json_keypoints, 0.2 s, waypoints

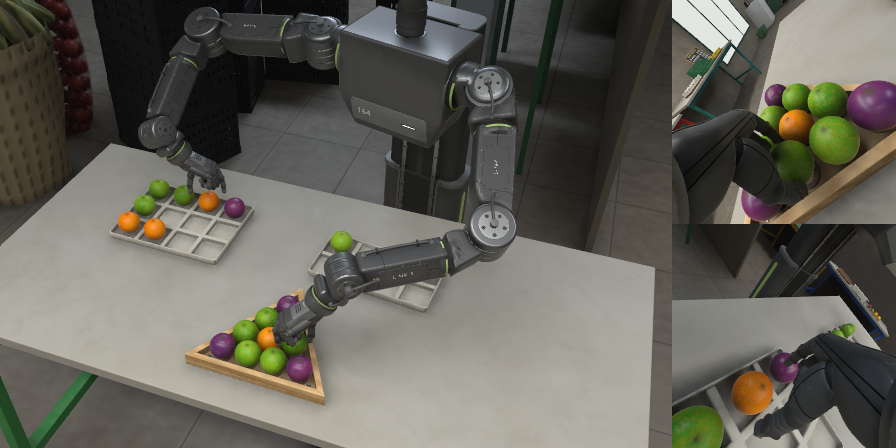R 330 -388 77, 0 1 -100, -59 81 0, 48, tips 12 -2 105, 12 80 106, 5 36 62, -8 34 55, -18 32 50. L 593 75 59, -1 0 -100, -70 72 1, 30, tips 13 -10 104, 13 -69 106, 5 -38 52, -8 -35 47, -18 -36 43. Base. Camera 1379 689 1191, -64 -42 -64, -56 83 1
{"right": {"points": [329.8, -389.2, 197.4, 350.4, -415.8, 77.3, 310.3, -361.2, 77.4], "thumb": [12.3, -2.1, 104.6], "index": [12.5, 80.3, 105.6], "middle": [5.0, 36.2, 61.9], "ring": [-8.2, 33.7, 55.3], "little": [-17.9, 32.4, 49.7]}, "left": {"points": [594.0, 74.4, 179.1, 575.3, 92.8, 59.3, 610.3, 56.7, 58.8], "thumb": [12.9, -10.5, 104.3], "index": [13.3, -69.0, 105.5], "middle": [5.4, -37.9, 52.4], "ring": [-8.3, -35.3, 46.8], "little": [-18.4, -35.5, 43.0]}, "base": [0.0, 0.0, 0.000]}

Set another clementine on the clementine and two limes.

{"right": {"points": [322.0, -397.6, 193.3, 342.8, -423.6, 73.1, 299.8, -371.0, 73.5], "thumb": [12.4, -2.7, 104.6], "index": [12.5, 80.5, 105.5], "middle": [5.0, 36.2, 62.0], "ring": [-8.2, 33.5, 54.6], "little": [-17.4, 32.5, 49.2]}, "left": {"points": [592.9, 75.1, 171.5, 580.2, 88.2, 51.6, 604.7, 62.9, 51.4], "thumb": [14.8, -22.5, 103.3], "index": [13.8, -57.4, 104.7], "middle": [5.4, -37.9, 52.3], "ring": [-8.3, -35.4, 46.5], "little": [-18.1, -35.5, 43.0]}, "base": [-0.1, -0.1, 0.000]}
